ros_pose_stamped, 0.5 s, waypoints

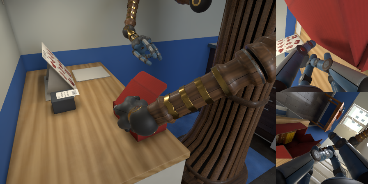R 466 -147 1113, -9 92 -39, 25 40 88, 0, tips 0 27 160, 32 5 190, 0 34 188, -32 3 189. L 707 46 969, -20 -86 -47, -85 39 -36, 0, tips 0 -29 159, 32 -5 189, -1 -36 190, -25 -3 188. Base. Camera 951 607 1382, -41 -79 -46, -89 46 1
right_pose: {position: {x: 0.4660, y: -0.1473, z: 1.1126}, orientation: {x: -0.081, y: -0.829, z: -0.543, w: 0.105}}
right_gripper: {position: 0.0000}
right_thumb: {thumb_x: 0.0000, thumb_y: 0.0273, thumb_z: 0.1597}
right_index: {index_x: 0.0324, index_y: 0.0054, index_z: 0.1899}
right_middle: {middle_x: -0.0004, middle_y: 0.0339, middle_z: 0.1884}
right_ring: {ring_x: -0.0317, ring_y: 0.0035, ring_z: 0.1894}
left_pose: {position: {x: 0.7073, y: 0.0457, z: 0.9690}, orientation: {x: 0.382, y: -0.768, z: 0.398, w: 0.326}}
left_gripper: {position: 0.0000}
left_thumb: {thumb_x: 0.0000, thumb_y: -0.0287, thumb_z: 0.1590}
left_index: {index_x: 0.0321, index_y: -0.0055, index_z: 0.1890}
left_middle: {middle_x: -0.0011, middle_y: -0.0365, middle_z: 0.1902}
left_ring: {ring_x: -0.0248, ring_y: -0.0033, ring_z: 0.1884}
base: {forward: 0.0000, left: 0.0000, turn_left: 0.000}

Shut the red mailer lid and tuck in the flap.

right_pose: {position: {x: 0.4761, y: -0.0460, z: 1.1121}, orientation: {x: 0.134, y: -0.869, z: -0.465, w: 0.105}}
right_thumb: {thumb_x: 0.0000, thumb_y: 0.0279, thumb_z: 0.1591}
right_index: {index_x: 0.0326, index_y: 0.0055, index_z: 0.1894}
right_middle: {middle_x: -0.0004, middle_y: 0.0327, middle_z: 0.1878}
right_ring: {ring_x: -0.0320, ring_y: 0.0039, ring_z: 0.1893}
left_pose: {position: {x: 0.6993, y: 0.0362, z: 0.9595}, orientation: {x: 0.381, y: -0.769, z: 0.399, w: 0.323}}
left_thumb: {thumb_x: 0.0000, thumb_y: -0.0285, thumb_z: 0.1584}
left_index: {index_x: 0.0322, index_y: -0.0054, index_z: 0.1890}
left_middle: {middle_x: -0.0011, middle_y: -0.0355, middle_z: 0.1902}
left_ring: {ring_x: -0.0315, ring_y: -0.0034, ring_z: 0.1895}
